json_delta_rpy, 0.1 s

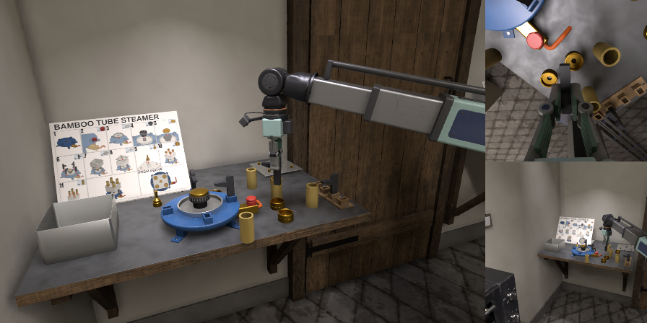R 547 -466 148, 0 0 -100, -67 -74 0, 12. Base. Camera 891 293 430, -29 -90 -31, -95 32 -5

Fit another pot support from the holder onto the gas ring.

{"arm": {"position": {"x": 15.6, "y": 3.7, "z": -0.5}, "rotation": {"roll": -0.2, "pitch": -0.5, "yaw": -4.0}, "grip": 0.00}}
